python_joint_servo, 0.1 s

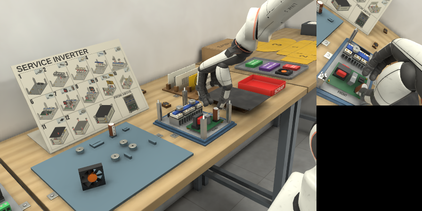R joints 37 -9 131 29 35 -66, 477 -201 86, 0 3 -100, 99 -14 0, 29, tips 21 41 176, 34 91 178, 8 91 177, -14 58 91, -31 56 81. Torso joints 445. Base. Camera 9 607 512, 60 -68 -42, -77 -63 -7
arm.servo_j([0.644, -0.156, 2.290, 0.499, 0.616, -1.145])
arm.gripper.move(0.029)
arm.move_thumb(0.021, 0.041, 0.176)
arm.move_index(0.034, 0.091, 0.178)
arm.move_middle(0.008, 0.091, 0.177)
arm.move_ring(-0.014, 0.058, 0.091)
arm.move_little(-0.031, 0.056, 0.081)
torso.move(0.445)
base.move(0.000, 0.000, 0.000)

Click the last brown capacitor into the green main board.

arm.servo_j([0.524, -0.170, 2.282, 0.339, 0.531, -0.797])
arm.move_ring(-0.014, 0.057, 0.093)
arm.move_little(-0.031, 0.056, 0.084)
